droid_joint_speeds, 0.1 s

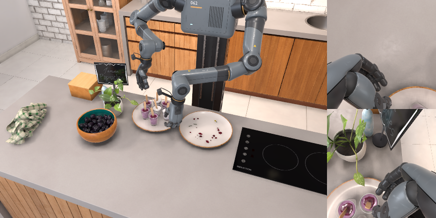R joints -21 54 -23 140 26 -88 172, 361 -267 160, 47 41 -78, -40 -68 -61, 20, tips 16 29 124, 25 65 125, 6 66 125, -14 66 121. L joints 45 18 -58 80 48 -79 102, 544 -67 131, -39 -52 -76, -65 -43 63, 21, tips 17 -28 124, 25 -65 125, 6 -65 125, -14 -66 121. Torso joints 941. Camera 1486 300 1031, -71 -29 -64, -36 93 -3

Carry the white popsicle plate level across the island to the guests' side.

[-0.76, -0.86, 0.08, -0.26, -0.90, 0.53, -0.06, 0.79, 0.000, 0.000, 0.000, 0.000, 0.000, 0.000, 0.000, 0.000, 0.000, 0.000, 0.000, 0.000, -0.10, -0.19, -0.02, -0.34, 0.04, 0.27, 0.04, 0.78, 0.000, 0.000, 0.000, 0.000, 0.000, 0.000, 0.000, 0.000, 0.000, 0.000, 0.000, 0.000, -0.004]
